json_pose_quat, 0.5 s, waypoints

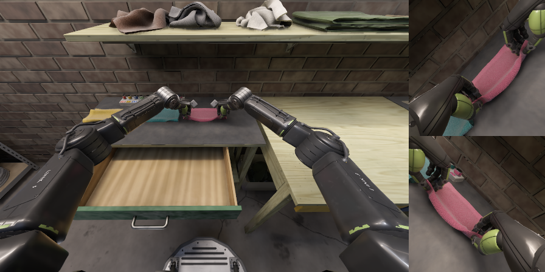R 696 -92 831, 13 5 -99, 96 26 13, 0, tips 19 45 121, 22 61 126, 4 58 125, -13 55 121, -28 57 109. L 700 93 832, 13 -3 -99, -95 29 -14, 2, tips 17 -43 121, 21 -60 125, 4 -59 125, -12 -56 122, -27 -57 109. Base. Head 0 45. Camera 106 0 1279, 70 0 -71, 0 -100 0
{"right": {"position": [0.696, -0.092, 0.831], "rotation": [0.035, 0.607, 0.792, 0.058], "gripper": 0.000, "thumb": [0.019, 0.045, 0.121], "index": [0.022, 0.061, 0.126], "middle": [0.004, 0.058, 0.125], "ring": [-0.013, 0.055, 0.121], "little": [-0.028, 0.057, 0.109]}, "left": {"position": [0.700, 0.093, 0.832], "rotation": [0.045, -0.595, 0.801, -0.052], "gripper": 0.002, "thumb": [0.017, -0.043, 0.121], "index": [0.021, -0.060, 0.125], "middle": [0.004, -0.059, 0.125], "ring": [-0.012, -0.056, 0.122], "little": [-0.027, -0.057, 0.109]}, "base": [0.000, 0.000, 0.000], "head": [-0.001, 0.786]}

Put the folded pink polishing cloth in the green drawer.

{"right": {"position": [0.676, -0.088, 0.862], "rotation": [0.034, 0.611, 0.789, 0.057], "thumb": [0.019, 0.063, 0.112], "index": [0.020, 0.043, 0.120], "middle": [0.004, 0.050, 0.122], "ring": [-0.013, 0.054, 0.121], "little": [-0.028, 0.055, 0.109]}, "left": {"position": [0.680, 0.099, 0.863], "gripper": 0.000, "thumb": [0.018, -0.064, 0.112], "index": [0.021, -0.044, 0.119], "middle": [0.005, -0.050, 0.122], "ring": [-0.012, -0.054, 0.122], "little": [-0.027, -0.055, 0.109]}, "base": [0.000, 0.000, 0.001], "head": [-0.003, 0.785]}
